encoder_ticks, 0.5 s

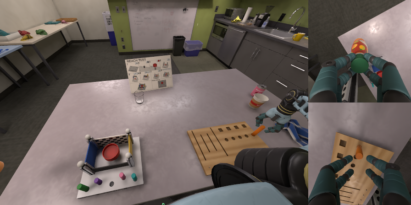R joints 114 110 -122 54 -91 78 -58, 169 -756 884, 0 0 -100, -100 -7 0, 30, tips 19 -23 131, 19 23 131, -19 23 131, -19 -22 131. L joints 111 65 -91 71 -88 110 -36, 491 470 1147, 0 0 -100, 74 -67 0, 16, tips 19 16 130, 19 -16 130, -19 -12 130, -19 12 130. Torso joints 722. Base. Camera 126 -35 1425, 64 -31 -70, -43 -90 0
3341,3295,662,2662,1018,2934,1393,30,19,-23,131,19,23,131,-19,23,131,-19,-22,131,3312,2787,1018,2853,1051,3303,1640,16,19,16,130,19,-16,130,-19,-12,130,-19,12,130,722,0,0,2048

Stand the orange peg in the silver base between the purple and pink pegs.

3447,3255,432,2585,1110,2838,1355,30,19,-23,131,19,23,131,-19,23,131,-19,-22,131,3314,2787,1019,2854,1051,3306,1640,0,17,-9,117,26,20,105,-11,16,114,-11,-17,112,722,0,0,2048
